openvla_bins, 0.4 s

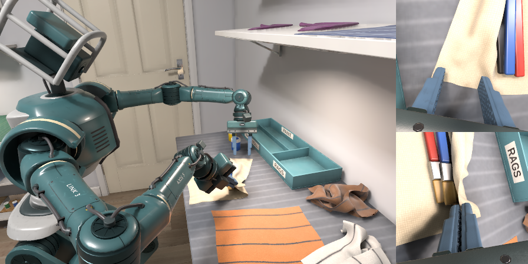R 106 155 777, 61 41 67, 69 -70 -20, 2. L 170 77 978, 1 100 5, -98 0 19, 44. Base. Camera 498, -7 -92 -39

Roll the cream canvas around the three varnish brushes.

128 128 128 128 128 128 0 132 141 130 128 128 128 101 128 128 128
